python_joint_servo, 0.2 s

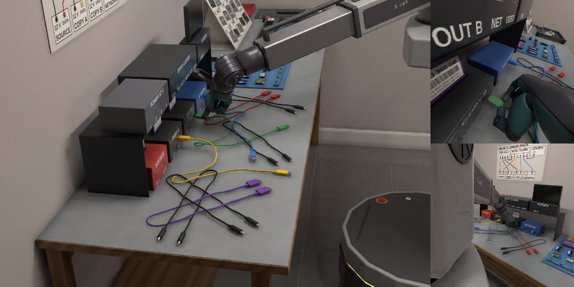R joints -45 76 265 -37 -77 139, 675 458 30, 36 24 -90, 26 -95 -15, 0, tips 17 35 104, 18 61 104, 7 32 69, -8 29 64, -17 31 56. Torso joints 697. Base. Camera -48 1918 777, 38 -80 -46, -91 -41 -4
arm.servo_j([-0.785, 1.334, 0.265, -0.641, -1.337, 2.419])
arm.gripper.move(0.000)
arm.move_thumb(0.017, 0.035, 0.104)
arm.move_index(0.018, 0.061, 0.104)
arm.move_middle(0.007, 0.032, 0.069)
arm.move_ring(-0.008, 0.029, 0.064)
arm.move_little(-0.017, 0.031, 0.056)
torso.move(0.697)
base.move(0.000, 0.000, 0.000)

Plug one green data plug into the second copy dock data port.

arm.servo_j([-0.772, 1.343, 0.260, -0.589, -1.317, 2.361])
arm.move_thumb(0.018, 0.047, 0.097)
arm.move_index(0.019, 0.054, 0.101)
arm.move_ring(-0.008, 0.029, 0.062)
